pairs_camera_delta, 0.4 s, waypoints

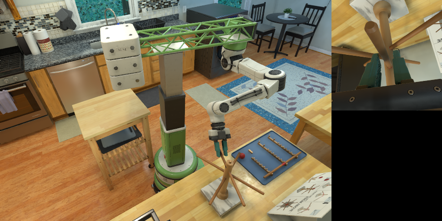R 276 213 978, 13 99 -3, 99 -12 8, 26. Base. Camera 1053, -5 -77 -63

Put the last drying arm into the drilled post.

position x=+48 y=-52 z=-3 rotation rx=+0.3 ry=+5.3 rz=+4.3 | base forward=+0 left=+0 turn_left=+0.0
